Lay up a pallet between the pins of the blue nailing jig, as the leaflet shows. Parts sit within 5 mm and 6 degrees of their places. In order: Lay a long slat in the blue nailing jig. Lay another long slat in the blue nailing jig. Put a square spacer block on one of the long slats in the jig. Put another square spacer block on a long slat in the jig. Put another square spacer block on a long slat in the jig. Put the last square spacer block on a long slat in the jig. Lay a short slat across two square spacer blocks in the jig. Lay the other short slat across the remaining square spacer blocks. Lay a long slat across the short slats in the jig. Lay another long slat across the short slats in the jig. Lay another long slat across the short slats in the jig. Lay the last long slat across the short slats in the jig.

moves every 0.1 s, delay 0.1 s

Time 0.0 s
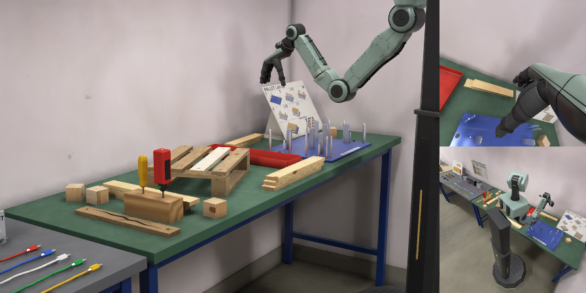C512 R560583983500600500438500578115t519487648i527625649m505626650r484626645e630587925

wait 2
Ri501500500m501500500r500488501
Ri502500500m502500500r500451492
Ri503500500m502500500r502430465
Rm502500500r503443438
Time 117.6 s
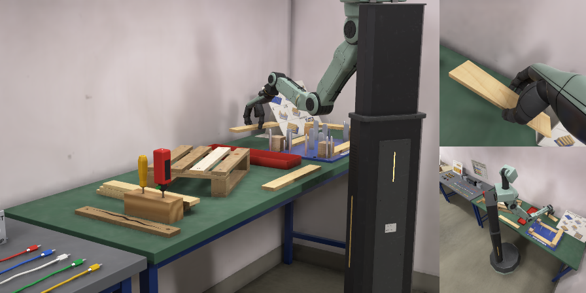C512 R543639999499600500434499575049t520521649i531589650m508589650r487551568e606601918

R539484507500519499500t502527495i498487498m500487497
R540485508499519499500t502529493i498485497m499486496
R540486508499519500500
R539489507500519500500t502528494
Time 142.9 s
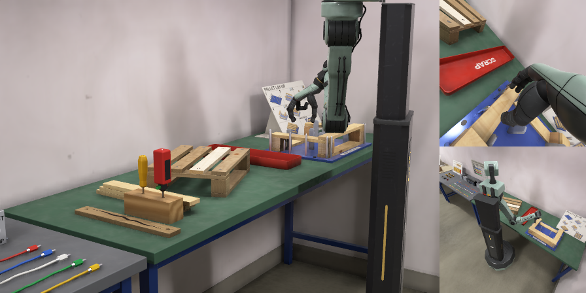C512 R588621947501600504404499529067t519513649i531599650m508599650r487548579e612611870

R436499464499488501500
R436501463499488501500
R437504461499488502500
R438505461499488502500
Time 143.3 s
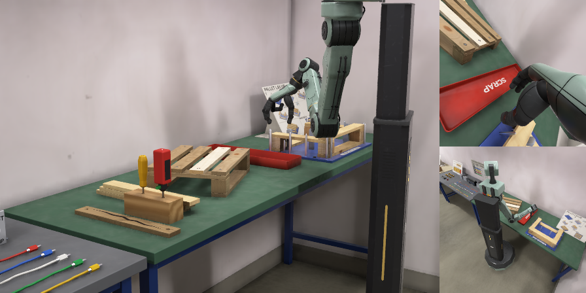C512 R561621931500600503401500512066t519513649i531599650m508599650r487548579e602614863

R439505459499489501500
R440504457499489501500
R442503455499488501500
R443502454499488501500
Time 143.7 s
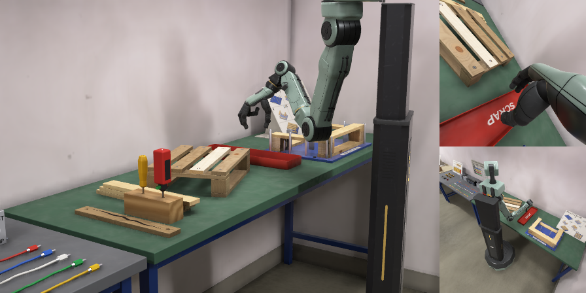C512 R537623916500600503400500497066t519513649i531599650m508599650r487548579e593616855

R444501452499488501500
R446500450499489501500
R448498448499489501500
R449498446499488501500
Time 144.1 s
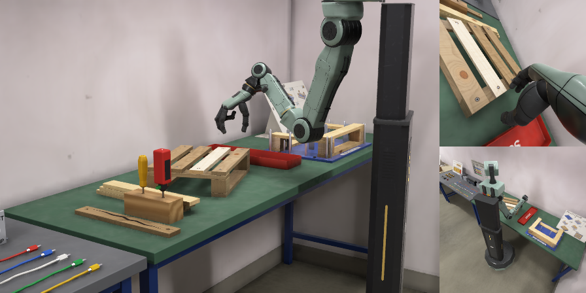C512 R510623892500600502403500478066t519513649i531599650m508599650r487548579e584616850

R451497445499488501500
R452496444499489501500
R454497443499489501500
R455498441499489501500
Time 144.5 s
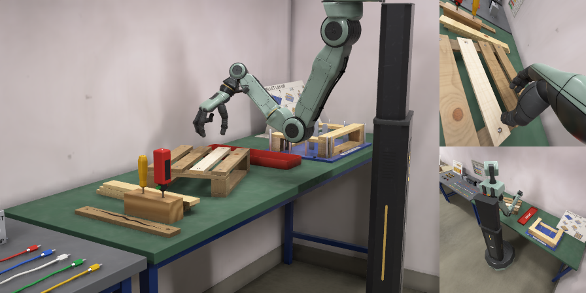C512 R492622871500600502407501463066t519513649i531599650m508599650r487548579e573614845

R456500440499489501500
R457502440499489501500
R458505440499489501500
R459507439499489501500
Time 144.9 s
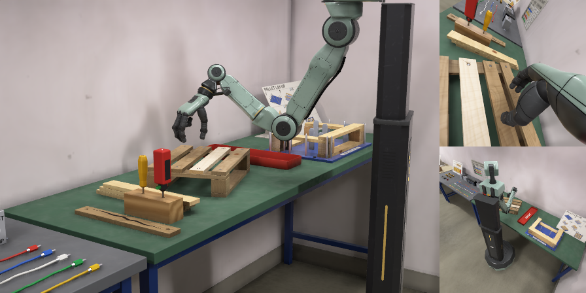C512 R471622842500600501416501446066t519513649i531599650m508599650r487548579e562610838

R461510438499489501500
R463512437499490501500
R464514437499490501500
R466517437499490501500
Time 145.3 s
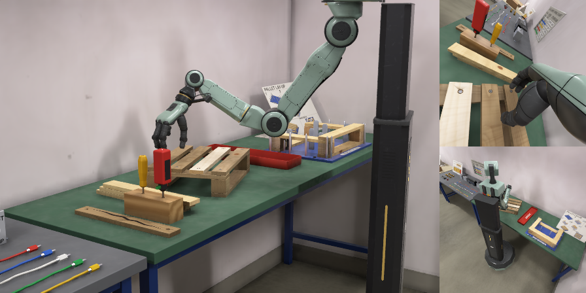C512 R454626815501600501425501433066t519513649i531599650m508599650r487548580e550604829

R468518439500490502500
R470517443500491502500
R473515450499492502500
R478513458499493501500
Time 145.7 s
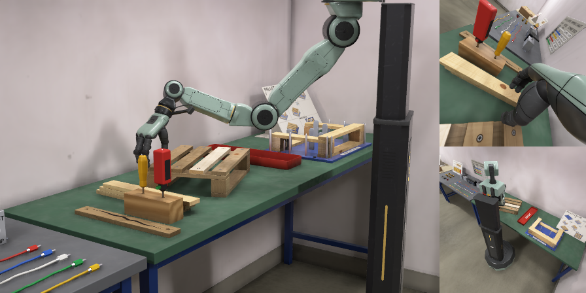C512 R440633789501600501436501423066t519513649i531599650m508599650r487548580e538595819

R484511469499495501500
R491509483
R497507494
R499504499
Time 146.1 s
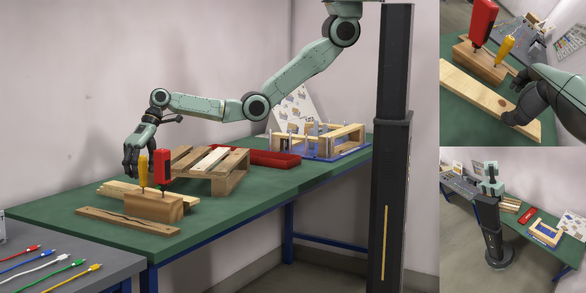C512 R433638776501600500442501419066t519513649i531599650m508599650r487548580e531587813

R499503499500499501500
hold
hold
hold
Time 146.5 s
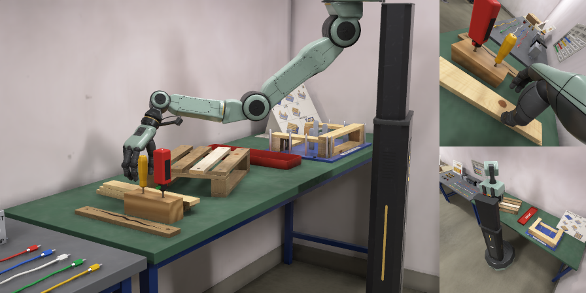C512 R432640775500600500443500418066t519513649i531599650m508599650r487548580e531587812

hold
R500510502t500498500i500502500m500502500
R499521504
R499527504
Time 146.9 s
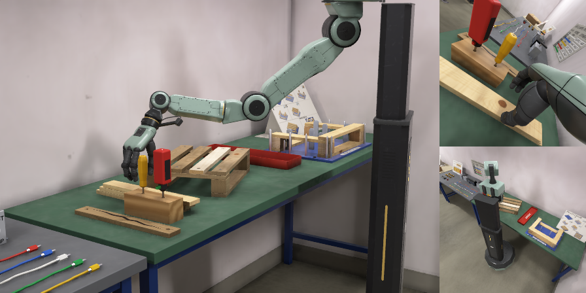C512 R432641775500600500443500418067t519513649i531599650m508599650r487548580e531587813

R499526503499501500500
R500521502
R501513501
R501506500
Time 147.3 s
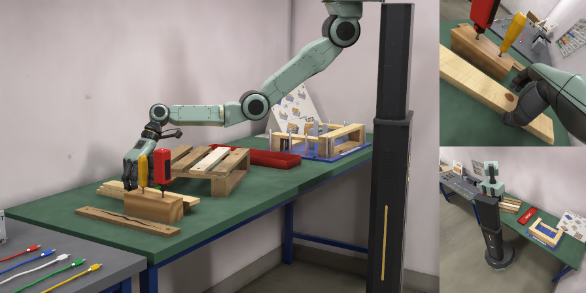C512 R432652776501600499442500418070t519512649i531601650m508601650r487548580e530587813

hold
hold
R500500500t500502500i500498500m500498500
Rt500505500i500495500m500495500
